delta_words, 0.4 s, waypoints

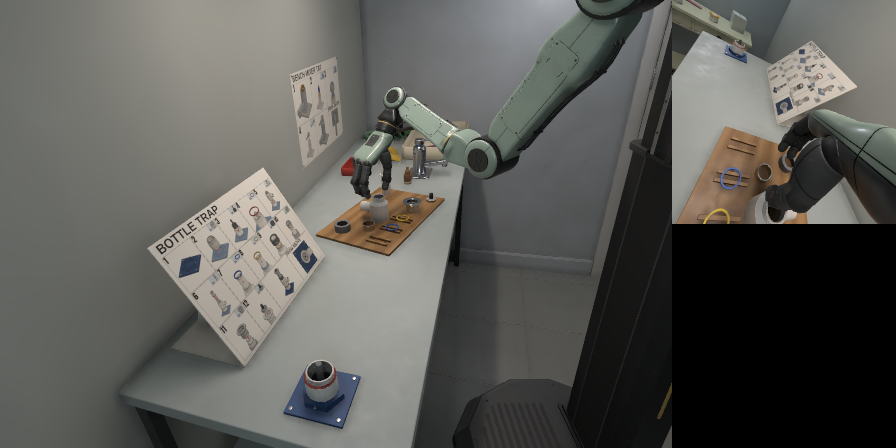R 71 481 1115, 0 100 -2, -81 -1 -58, 56, tips 20 18 149, 30 94 150, 8 94 150, -13 49 79. Base. Camera 617, -5 47 88, 100 10 0

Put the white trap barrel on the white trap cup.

R right 12 down 15 away 48 tipaway 1 ccw 2 close 1t500500500i500500500m500501500r500500501
